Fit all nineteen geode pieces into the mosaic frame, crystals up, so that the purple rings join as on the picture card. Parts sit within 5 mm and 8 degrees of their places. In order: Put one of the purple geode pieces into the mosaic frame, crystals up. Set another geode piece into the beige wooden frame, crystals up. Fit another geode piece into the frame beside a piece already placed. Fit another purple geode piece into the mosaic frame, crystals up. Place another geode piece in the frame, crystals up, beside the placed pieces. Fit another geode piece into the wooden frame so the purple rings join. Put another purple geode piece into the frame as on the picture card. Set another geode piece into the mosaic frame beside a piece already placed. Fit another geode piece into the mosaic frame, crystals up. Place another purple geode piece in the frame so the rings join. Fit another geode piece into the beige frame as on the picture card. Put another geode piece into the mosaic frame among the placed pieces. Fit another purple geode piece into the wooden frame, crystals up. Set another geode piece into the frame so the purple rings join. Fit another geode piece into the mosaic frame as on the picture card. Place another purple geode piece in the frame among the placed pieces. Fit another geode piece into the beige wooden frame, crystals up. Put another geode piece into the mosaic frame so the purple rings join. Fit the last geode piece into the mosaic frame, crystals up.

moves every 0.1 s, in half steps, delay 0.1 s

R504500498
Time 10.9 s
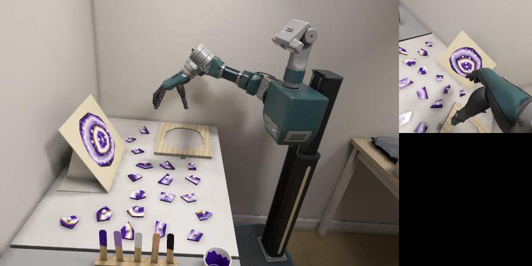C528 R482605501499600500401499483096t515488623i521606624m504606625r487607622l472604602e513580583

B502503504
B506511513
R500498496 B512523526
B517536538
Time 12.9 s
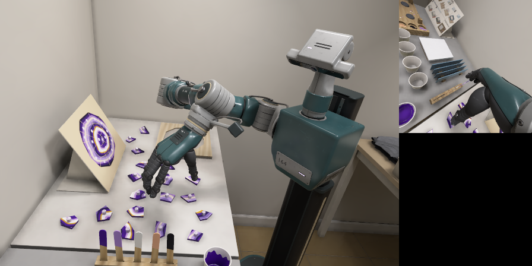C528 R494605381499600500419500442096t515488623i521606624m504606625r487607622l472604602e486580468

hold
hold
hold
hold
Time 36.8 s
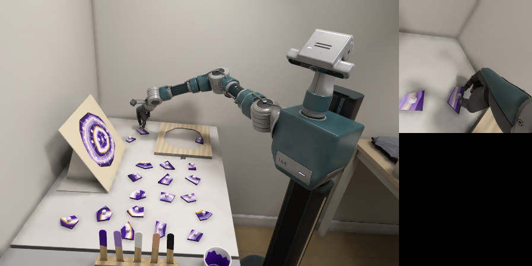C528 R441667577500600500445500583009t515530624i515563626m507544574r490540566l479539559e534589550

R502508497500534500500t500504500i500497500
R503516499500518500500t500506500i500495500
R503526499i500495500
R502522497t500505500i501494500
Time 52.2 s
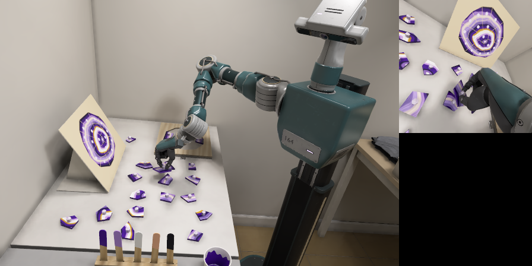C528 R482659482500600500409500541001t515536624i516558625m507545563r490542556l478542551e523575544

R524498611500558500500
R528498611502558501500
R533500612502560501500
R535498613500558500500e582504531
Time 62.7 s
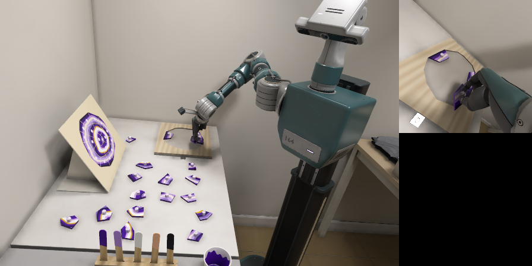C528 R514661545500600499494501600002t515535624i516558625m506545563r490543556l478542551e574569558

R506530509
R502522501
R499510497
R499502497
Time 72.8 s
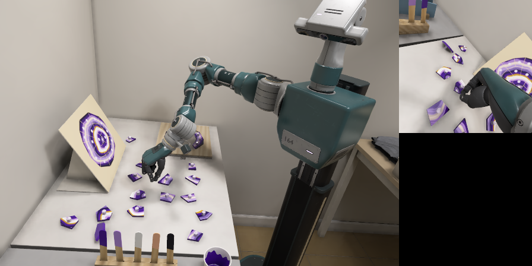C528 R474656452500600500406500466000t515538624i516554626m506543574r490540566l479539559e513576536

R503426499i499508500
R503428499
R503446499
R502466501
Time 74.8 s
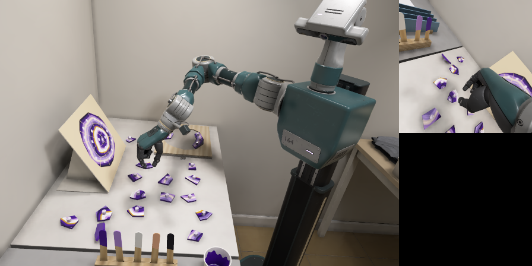C528 R468640445501600500412500453009t515530624i515564626m507544574r490540566l479539560e509574533

R435522413499450502500
R434528410499448502500
R434532410500448500500
R433536412499448502500
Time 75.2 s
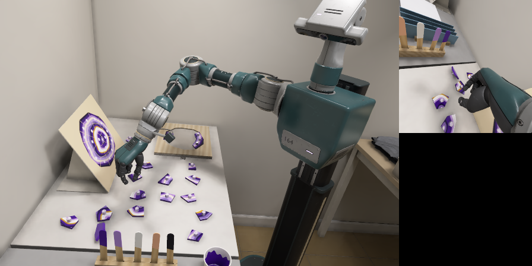C528 R454645427500600500434500425009t515530624i515564626m507544574r490540566l479539560e496574516

R435540413499448502500e446504392
R437544417499450502500e457532389
R446546425499456502500e469560397
R461556439499464502500
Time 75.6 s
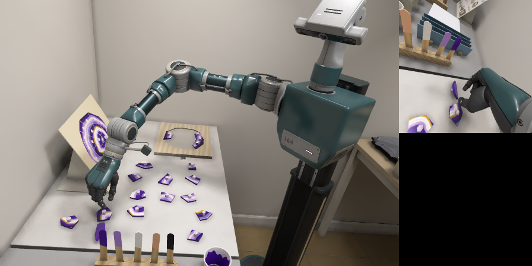C528 R440653409500600501465501406009t515530624i515564626m507544574r490540566l479539560e487580493

R474550459499476502500
R488542478499486502500
R498532492
R501522498499498502500
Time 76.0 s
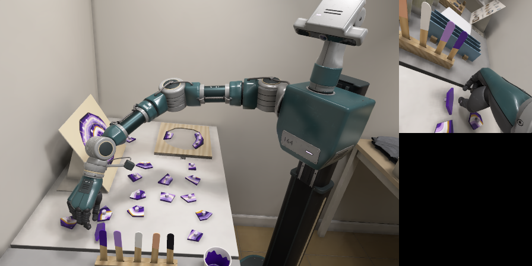C528 R434664401499600501480500402009t515530624i515564626m507544574r490540566l479539560e487589483

R503510499
hold
R504498500500500500500
hold
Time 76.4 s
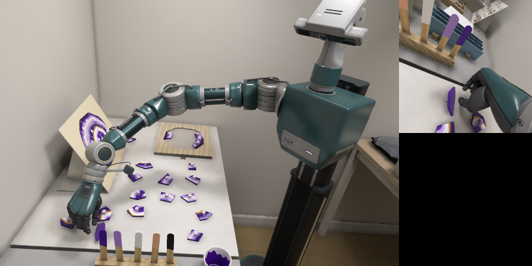C528 R434666401499600500481500402009t515530624i515564626m507544574r490540566l479539560e487590483

R504500500
R507510500500506500500
R512520500500514500500t500503500i500497500
R511526502500512500500t500506500i500494500
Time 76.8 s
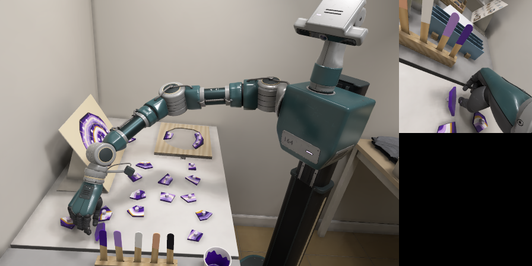C528 R435668401499600500476500403008t515531624i515563626m507544574r490540566l479539560e487590483

R506526502i501494500
R506522499t500505500i501494500
R504512498t500505500i501494500
Rt500504500i500494500
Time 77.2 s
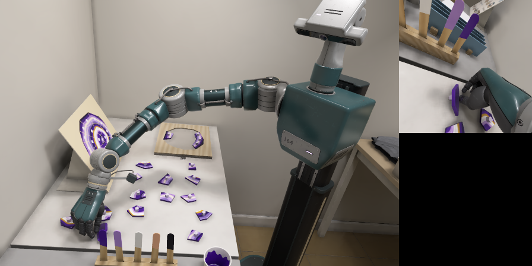C528 R435673401499600500474500403000t515537624i516556626m507544574r490540566l479539560e487593483

Rt500505500i500494499
Rt500502500i500497499
Rt501506498i501493498m500500499r500500499l500500499
Rt501506498i501493498m500500497r500500497l500500497
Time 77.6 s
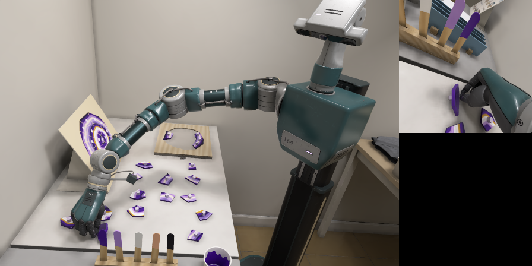C528 R435673401499600500474500403000t515540625i516552626m506544574r490540566l479539560e487593483

Rt501505498i501494498
Rm500500497r500500497
R503496502m500500497r500501497l501501498
Rt500505499i500499500m500500499r500501499l501501499
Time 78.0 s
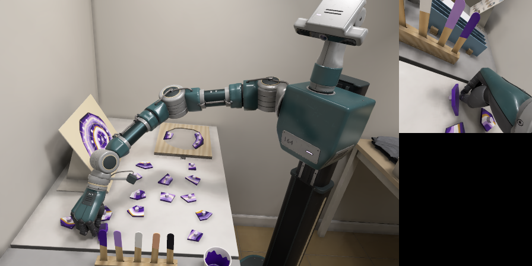C528 R435673401499600500474500403000t515539625i517549625m507544570r490540562l479539557e487593483

Rt500505499i500501500m500500501r500500501l500500501
Rm500500502r500500502
Rt501506498i501498499
Rt500503499i500501500m500500501
Rm500500501r500500501l501500501
Rm500500502r500500502
Rl500500501
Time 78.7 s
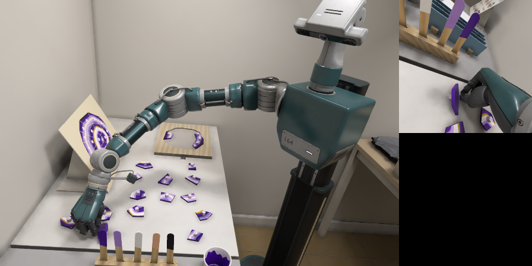C528 R435673402499600500474500403000t515539625i517550625m506544573r490541565l479539558e487593483

Rl500500501
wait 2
R503496499t500503499
R503494499t500499499i499506501
Rt500493500i498513502
R504494500t500490500i498516501m500500501l500500501
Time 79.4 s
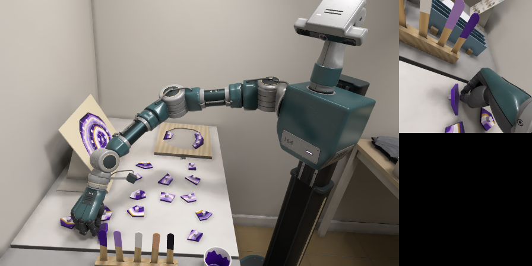C528 R435672401499600500474500403000t515538624i517551625m506544574r490541566l479539559e487592483

R504494500t500491500i498515501
R503492499i499507498
R503486499t501499500e496488495
R503476499i500500499e497484501
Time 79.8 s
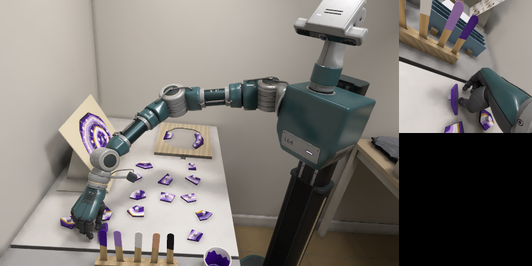C528 R435671402499600500474500403011t514528624i515565626m507544575r490541566l479539560e487591483

R503472499t500501500
R504476500
R503480499
R503486499
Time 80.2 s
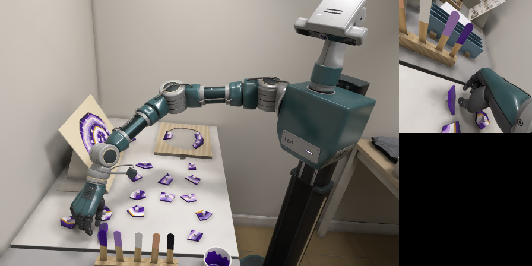C528 R435666402499600500474500403010t515529624i515565625m507544575r490541566l479539560e487588485

hold
hold
hold
R507504500
R513510499
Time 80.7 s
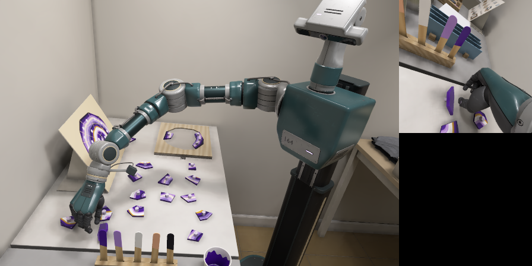C528 R435665401499600500474500403010t515529624i515565625m507544575r490541566l479539560e487588485

R514512500
R514514500t500503500i500499500
R510520499t500505500i500496500
R506528499t500505500
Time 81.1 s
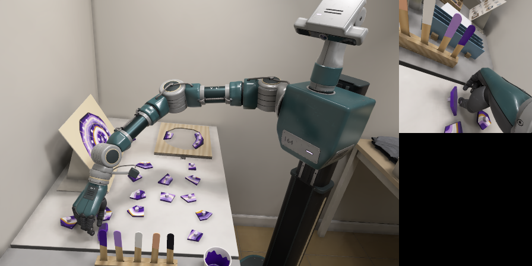C528 R437668401499600500474500403009t515530624i515564625m507544575r490541566l479539560e487589485

R503522499t500505500i500496500
R504512500t500505500i500496500
Rt500504500i500496500
Rt500505500i500496500
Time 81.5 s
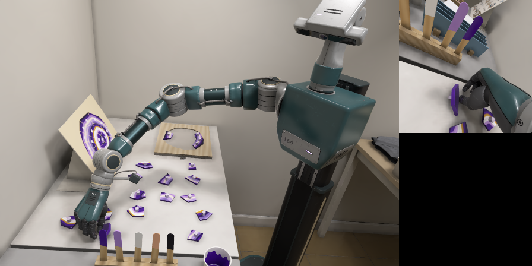C528 R437673402499600500474500403001t515536624i516560626m507544575r490541566l479539560e487592484

R503498499t500505500i500496500
Rt500505500i501495500
Ri501495500
Rt500503499i500497499
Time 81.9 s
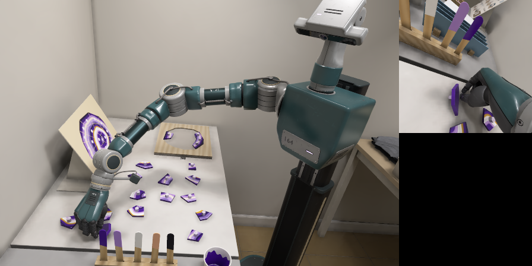C528 R437673401499600500474500403000t515542625i516555626m507544575r490541566l479539560e487592484

Rt501508497i501492497m500500498r500500499l500500498
Rm500500497r500500497l501500497
Rt501506498i501495498m500500497
Rm500500497r500500497l500500497
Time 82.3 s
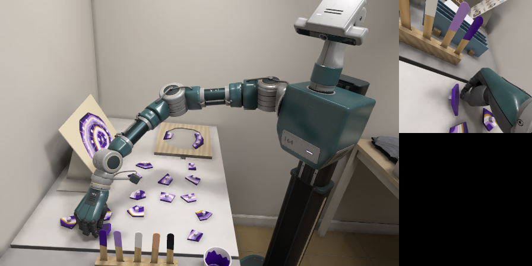C528 R437673401499600500474500403000t515543624i516554626m507544572r490541564l479539558e487592484

Rt501505499i501496499m500500497r500500497
Rt501504499r500500498
R503496499t500500499i500499499m500500499r499500500l501500500
R503494499t500492500i499506500m500500503r500500502l500500502
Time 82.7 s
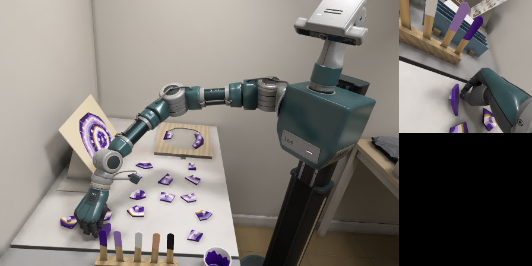C528 R437673401499600500474500403000t515543624i517554626m507544569r491540561l478539555e487592484

R503494499t500487500i499510500m500500505r500499503l500500503
R503494499t500488500i499510500m500499504r500499503
R503494499i499506500m500500502r500500502
R503492499r500500502l500500501
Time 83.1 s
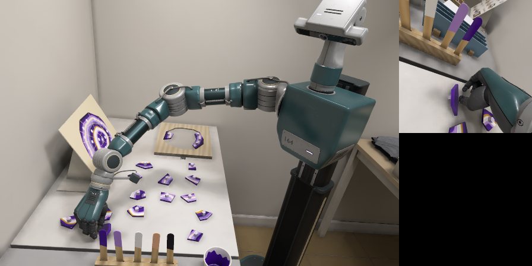C528 R437672401499600500474500403008t515531624i516563625m507543574r490539564l478539558e487591484

R504486500
R504476500r500500501l501500501
R503472499
R503476499
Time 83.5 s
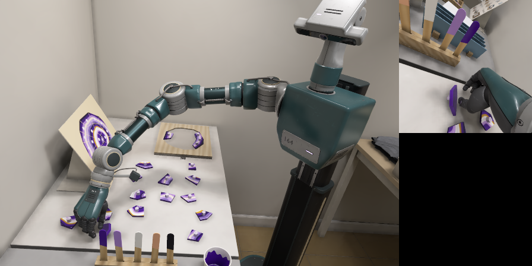C528 R437668401499600500474500403010t515529624i515564626m507544574r490540566l479539559e487589486

R503482499
R503488499e498490496
Re499494497
R504496498502498501500
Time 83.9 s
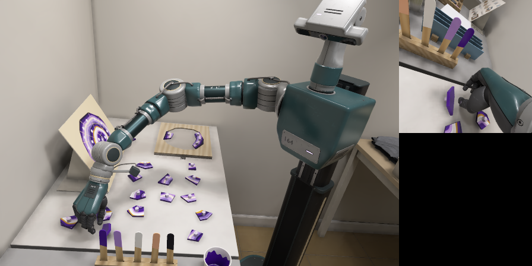C528 R437665401499600500474500403010t515529624i515564626m507544574r490540566l479539559e487587486

hold
R503496499500500500500
R504500500500500500500
R504502500500490500500
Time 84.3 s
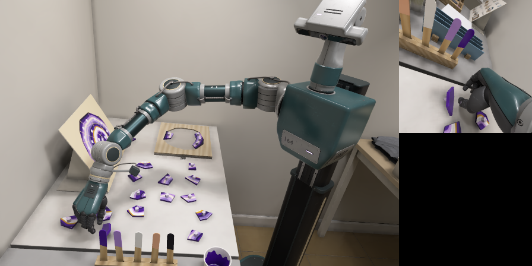C528 R437665401499600500475500403010t515529624i515564626m507544574r490540566l479539559e487587486

R507504500500480500500
R509504501500466500500
R512506500500454500500
R512506500500448500500
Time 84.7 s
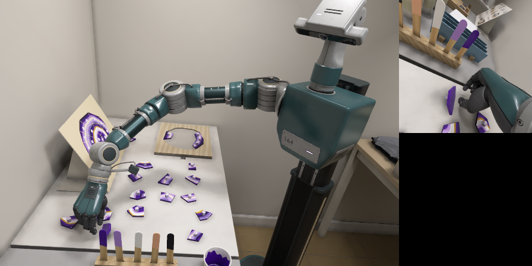C528 R438666401499600501493500400010t515529624i515564626m507544574r490540566l479539559e487592483

R512506500500448500500
R509504501500458500500
R507506500500472500500t500502500i500498500
R507516500500486500500t500504500i500495500
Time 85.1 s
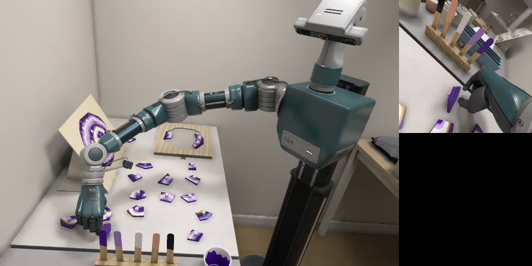C528 R439668401499600500523501403010t515529624i515564626m507544574r490540566l479539559e488595477

R504526500
R502522501t500504500i501495500
R503512499t500503500i501495500
Rt500503500i501495500
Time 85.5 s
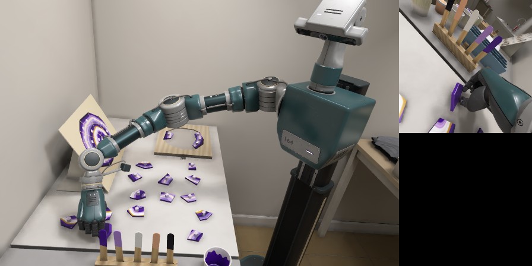C528 R440672402499600500529501404003t515534624i516559626m507544574r490540566l479539559e488599473

R504500500t500503500i501495500
Rt500503500i501494499
Rt500504500
Rt500504500
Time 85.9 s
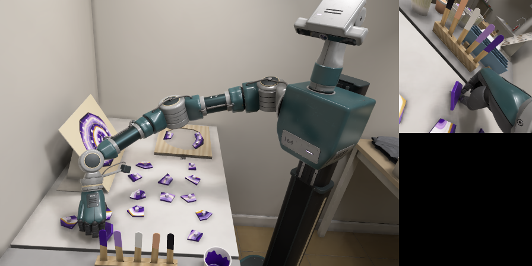C528 R440673402499600500529501404000t515537624i517552625m507544574r490540566l479539559e488599473

Rt500504500i500499500
Rt500504500
Rt500502499i500498499
Rt501507497i501492497m500500499r500501499l500500499
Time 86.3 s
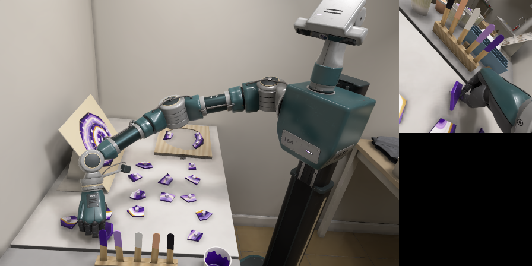C528 R440673402499600500529501404000t515540625i517552626m507544574r490540566l479539559e488599473

Rt500505498i500494498m500500497r500500497l500500497
hold
Rt500504499i501496499m500500497r500500498
R503496499t500501500i500499500m500500499e498494492
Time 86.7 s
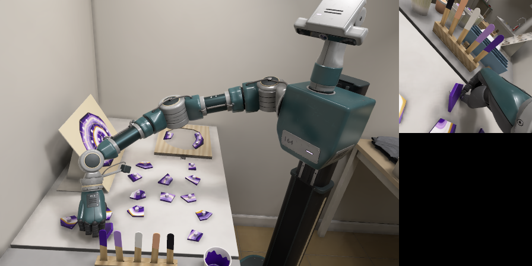C528 R440673402499600500529501404000t515540624i517551625m507544571r490540563l479539557e488599473

R503494499t500495500i499506500m500500502r500500502l500500502
R503492499t500491500i498511500m500500504
Rt500491500i498511500
R504494500i499508500r500500502l500500502
